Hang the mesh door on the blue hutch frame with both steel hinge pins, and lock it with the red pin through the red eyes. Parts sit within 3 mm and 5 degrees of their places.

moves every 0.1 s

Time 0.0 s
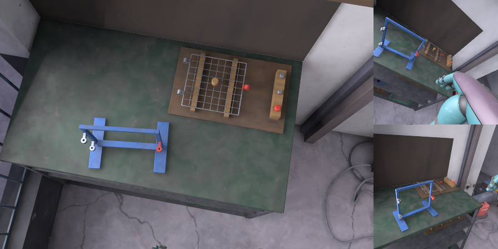C575 R474777228500600500537500593096t515488623i521606624m504606625r487607622l472604602e544684188

R501499499
B503504500
B510512500
R500500501 B520525500
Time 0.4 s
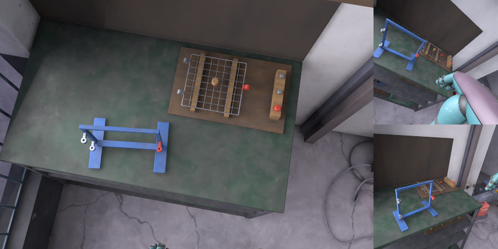C575 R473776229500600500537500593096t515488623i521606624m504606625r487607622l472604602e543684190

B530536500
B536544500
B538547500
B537545500
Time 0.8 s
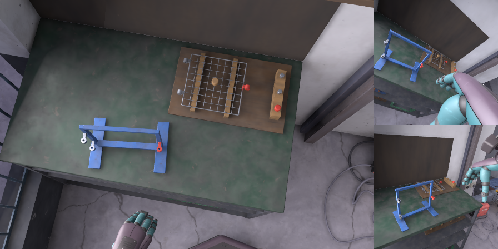C575 R460777252500600500537500593096t515488623i521606624m504606625r487607622l472604602e532684208

B532539500
B525530500
B515519500
hold
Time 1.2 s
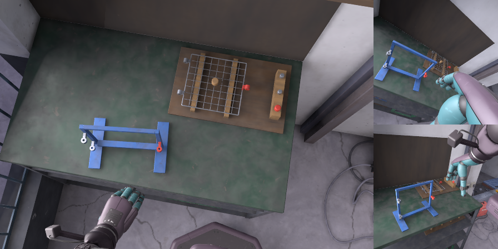C575 R453777265500600499537500593096t515488623i521606624m504606625r487607622l472604602e524684223

hold
hold
hold
hold
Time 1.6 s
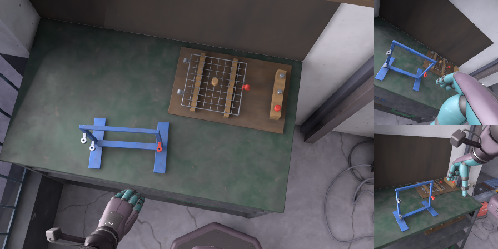C575 R454776263500600500537500593096t515488623i521606624m504606625r487607622l472604602e524684223

hold
hold
hold
hold
Ri501500500r500495501
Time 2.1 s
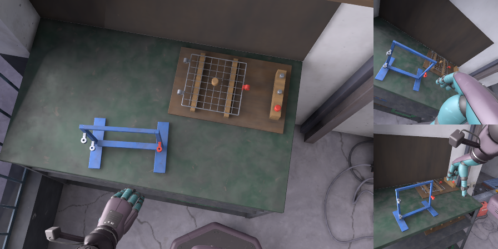C575 R454776264500600500537500593096t515488623i521606624m504606625r487607622l472604602e524684223

Rm501500500r500472499l501485506
Ri502500500m502500500r501440477l505454502
Rr502442452l507437477
Rr505467448l506453454
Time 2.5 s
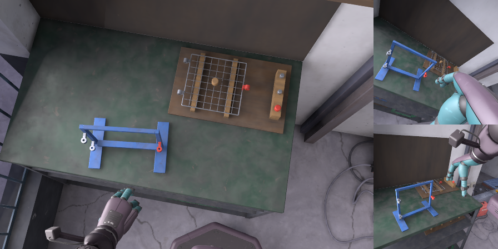C575 R454777264500600500537500593096t515488623i523605624m506606625r490542587l477546594e524684223

Rr503492468l504482458
Rr500499492l500499479
Rr500500498l501500496
R504501504500498500500t500509501i501488501m500491500r499500498l501500497
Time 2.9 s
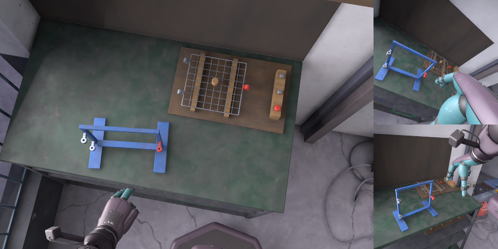C575 R453777264500600500537500593096t515488623i523605624m506606625r490540568l479538562e524684223

R510505513500495500500t500512501i501485501m500488500
R519511526500490500500t500513501i500487500m500488500r500500498l500501498
R529517539500485500500t500512500i500489500m500488500
R536521549500481500500t500513500i500488500m500488500
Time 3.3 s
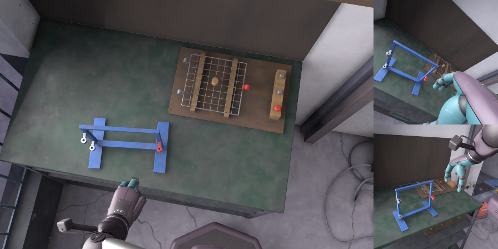C575 R459780272501600500526500597069t515504624i524586625m506590625r490540566l479539560e527684222

R539524555500478500500t500512500i500489500m500488500
R540525558500477501500t500505500i500495500m500494500
R540526559501476501500t500504500i500498500m500495500
R540526560501476501500t500503500i500499500m500496500
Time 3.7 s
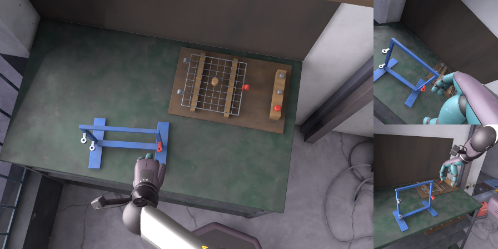C575 R471788291500600499501501600051t515513624i524579625m506580625r490540566l479539560e531683220

R539526560501476500500t500501500m500499500
R538527560501476500500t500505500i500496500m500497500r500500499l500500499
R537528561501476500500t500501500i500499500m500499500r500501500l501500500
R537528561501476501500t500501500i500501500l501500500
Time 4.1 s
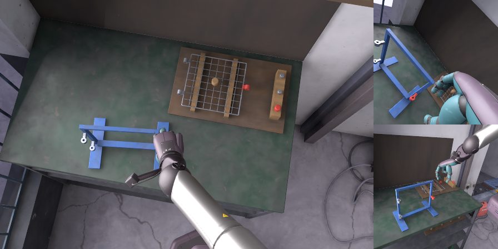C575 R483797309501600499475501597045t515516624i524576625m506577625r490540566l479539559e531685230

R538528561501476501500i500502500r500500501
R538528561501476501500
R537528562501476501500
R537528561501477501500
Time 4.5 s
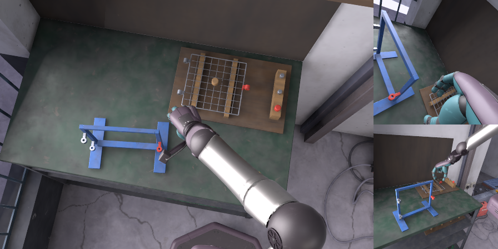C575 R494807329501600499450502587047t515516624i524578625m506577625r490540566l479539559e546693251

R536527561501477501500
R536527561501477501500
R535528561501477501500e579600546
R535530560501477501500
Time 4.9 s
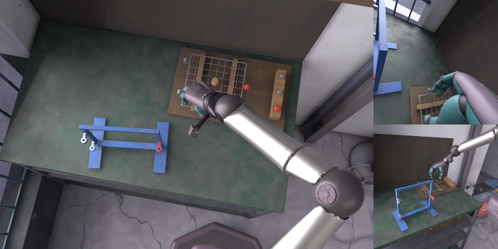C575 R503815346501600499432501574047t515516624i524578625m506577625r490540566l479539559e574719270

R535531560501477501500
R534533559501476501500
R533534558501476501500
R530536554501477501500
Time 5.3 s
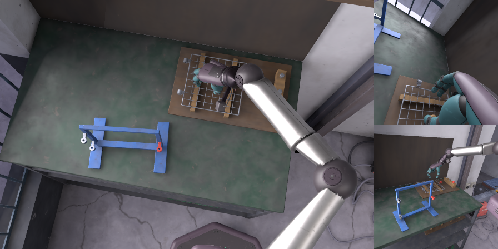C575 R515827368500600500414500551047t515516624i524578625m506577625r490540566l479539559e584750281

R526537547501480500500
R520538536500485500500
R513535522500490500500
R507528511
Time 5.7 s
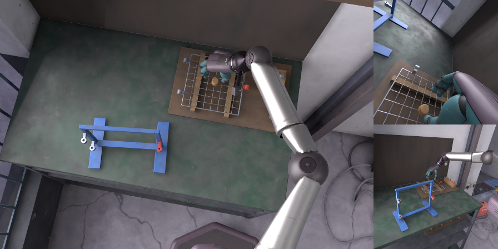C575 R521839379500600499407500536047t515516624i524578625m506577625r490540566l479539559e574768289

R504517504
hold
hold
hold
hold
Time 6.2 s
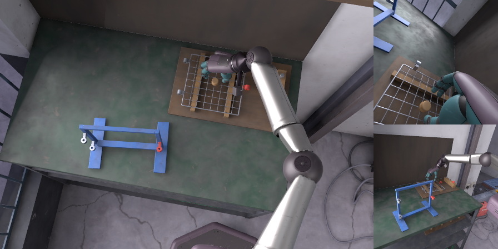C575 R522842380500600499406500535047t515516624i524578625m506577625r490540566l479539559e571772290

hold
hold
R501498497
R501497497
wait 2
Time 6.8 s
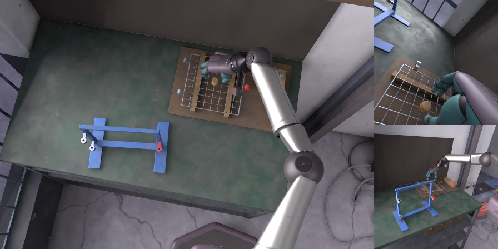C575 R522842380500600499406500535047t515516624i524578625m506577625r490540566l479539559e572771290

hold
R500504498t500504500i500496500m501496500
R500510498501500500500t500505500i500495500m501495500
R500517498t500505500i500495500m500495500
R501520498t500504500i500495500m500495500
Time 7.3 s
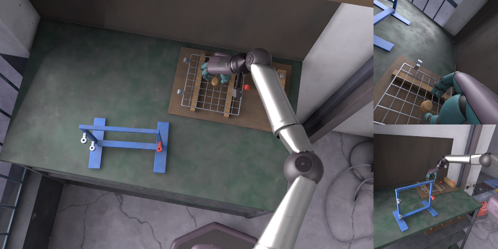C575 R522844380500600500406500535038t515520624i524573625m507573625r490540566l479539559e572773290

R501518499t500504500i500495500m500495500
R501515499t500504500i500495500m500495500
R500509499t500504500i500495500m500495500
Rt500505500i500495500m500495500
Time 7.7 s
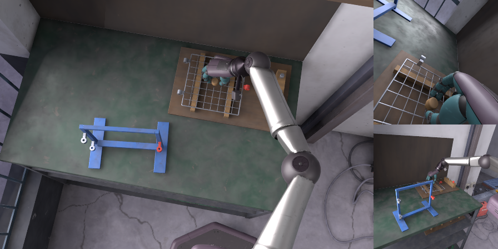C575 R522850380500600500406500535027t515525625i524567625m506567625r490540566l479539559e571776290

Rt500505500i500495500m500495500
Rt500505500i500495500m500495500
Rt500505500i500495500m500495500
Rt499500500i500499500m500497500
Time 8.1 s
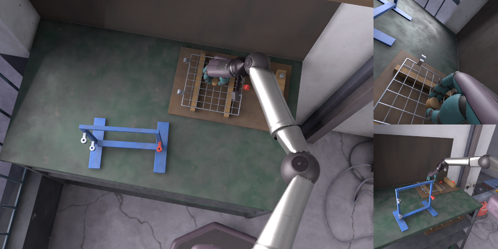C575 R522850380500600500406500535018t515529625i524563626m506562626r490540566l479539559e571776290

R501500498t500506499i499497499m500498499r500500499
R501500498t501511496i499495498m500496497r500500497l500500498
Rt501516495i499492497m499494496l500500497
R501498498r500500497
R500491497i498492498m499493498r500500497l501500497e502499500
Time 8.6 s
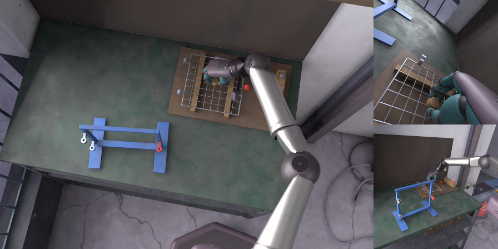C575 R522850380500600500406500535016t515531624i524562625m506561625r490540563l479539557e571776290

R500481495501500500500i498492498m500493498r500500497e509491496
R500467489503500499500t502514496r500500497l500500498e521479490
R500456480506500499500r500500497l500500498
R500448467510500499500
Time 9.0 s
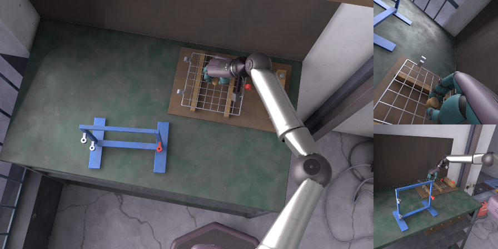C575 R522841377501600504406500535016t515531624i524562626m506561625r491540559l479539554e576771288

R500444457512500499500r499501497l500501498
R499442450514499499500
R498441447515499498500e541443454
R496442445515498498500t501514496r500501499l500501499e533443452
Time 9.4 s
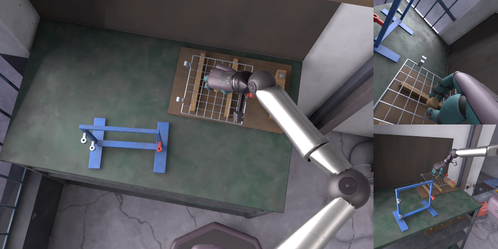C575 R522822363503598520406496535016t515531624i524562626m506561625r490540557l479540552e592753276

R494443445515498498500e526444450
R492444445516497499500e518443449
R491445445517497499500r500502499l500501499e512444448
R487446445518496499500e506444446
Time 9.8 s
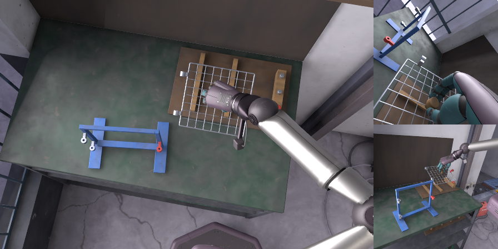C575 R519804347504593537405492531016t515531624i524562626m506561625r490542556l478542551e599734259

R483449444518495498500
R476454444519494498500
R471459445520494498500
R467470450520495498500
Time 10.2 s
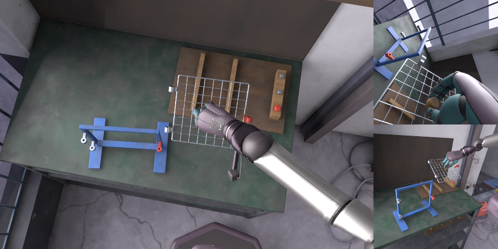C575 R512789330503582557404488523016t515531624i524562626m506561625r490543556l478542551e595714242

R466480455518496499500e421423456
R465488460516497499500e407431462
R462496463516500499500e400446471
R461501466517502499500e406462482
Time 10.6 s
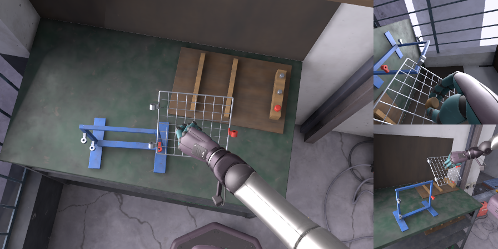C575 R500785318502571570403486518016t515531624i524562626m506561625r490543556l478542551e568691229

R460505469519505499500e426479499
R463509474518506499500e455496521
R465515477517508499500e477509548
R467522480515508498500e486523573
